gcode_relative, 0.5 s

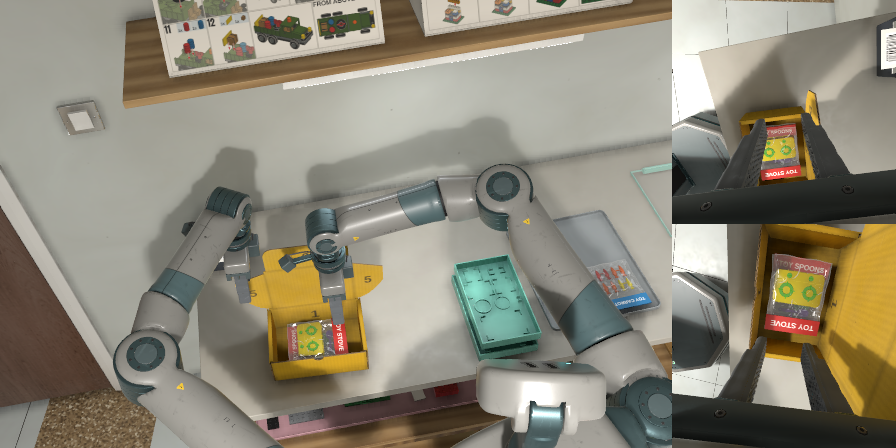R 623 61 175, -1 -2 -100, 95 -30 0, 44. L 720 230 238, 5 4 -100, 96 -29 4, 44. Base. Camera -237 334 1473, 63 -21 -75, -40 -91 -7

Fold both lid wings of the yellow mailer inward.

T1 G91 G1 X54.0 Y-72.1 Z50.5 A-2.2 B2.0 C0.0 S44.2
T2 G91 G1 X27.9 Y-16.1 Z-3.2 A1.5 B1.9 C-0.5 S43.8
